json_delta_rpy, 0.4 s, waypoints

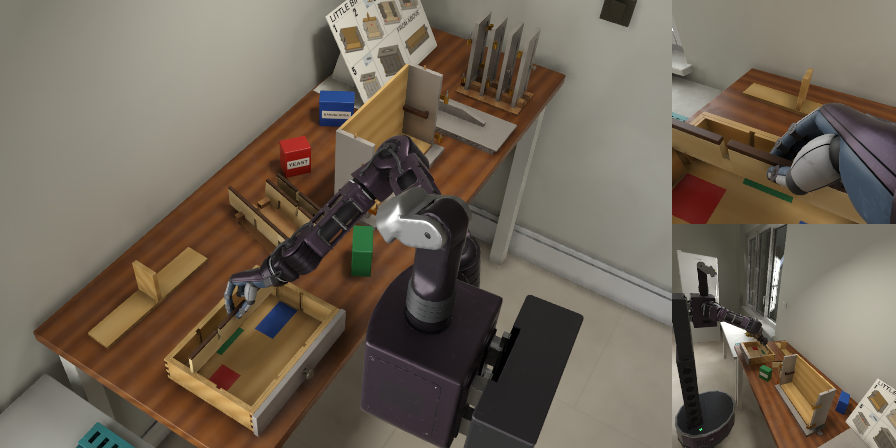R 486 -121 110, 6 52 -85, 99 -12 -1, 3, tips 12 30 104, 19 46 105, 6 47 104, -9 36 47, -18 35 43. Base. Camera -134 668 1396, 31 -62 -72, -88 -47 2

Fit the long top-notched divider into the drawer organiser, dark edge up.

{"arm": {"position": {"x": 0.7, "y": 0.0, "z": -18.5}, "rotation": {"roll": -0.3, "pitch": 1.5, "yaw": 0.0}, "grip": 0.00, "thumb": {"thumb_x": 3.0, "thumb_y": 15.0, "thumb_z": -5.0}, "index": {"index_x": -1.0, "index_y": -7.0, "index_z": -3.0}, "middle": {"middle_x": -0.8, "middle_y": -6.3, "middle_z": -3.3}, "ring": {"ring_x": 0.3, "ring_y": -0.2, "ring_z": -0.2}, "little": {"little_x": 0.3, "little_y": 0.0, "little_z": 0.0}}}
